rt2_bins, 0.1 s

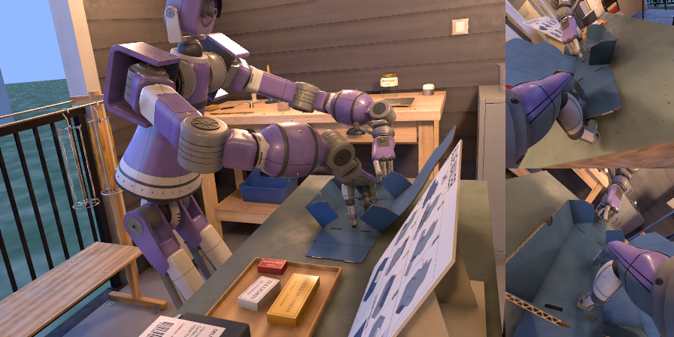R 534 -71 17, 11 -2 -99, 20 98 0, 45, tips 14 5 125, 15 86 125, 6 44 73, -10 41 64. L 534 200 6, 1 -10 -100, -18 98 -10, 29, tips 16 -16 107, 16 -77 107, 6 -44 74, -10 -40 66. Base. Camera 763 -1093 468, -43 86 -28, 90 41 -11

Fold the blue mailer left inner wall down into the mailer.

0 128 128 128 128 128 128 130 128 128 128 128 128 128 128 128 128 128 128 128 128 126 126 128 128 128 177 128 128 128 128 128 128 128 128 128 128 128 128 128 128 128
